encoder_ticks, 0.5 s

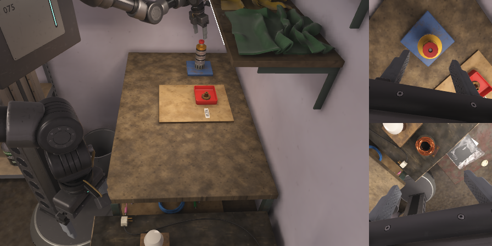R joints 102 41 -116 97 -71 7 145, 538 -333 285, 0 0 -100, 0 -100 0, 110. L joints 31 48 62 48 -82 -96 -111, 371 806 230, 11 17 -98, 87 -50 1, 70. Torso joints 945. Base. Camera 880 -578 929, -28 68 -68, 91 42 4
3209,2509,729,3146,1239,2129,3698,110,2402,2599,2750,2590,1116,960,785,70,945,0,0,2048

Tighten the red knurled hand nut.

3209,2510,729,3146,1239,2129,3697,110,2337,2442,2889,2916,1110,940,741,70,944,0,0,2048
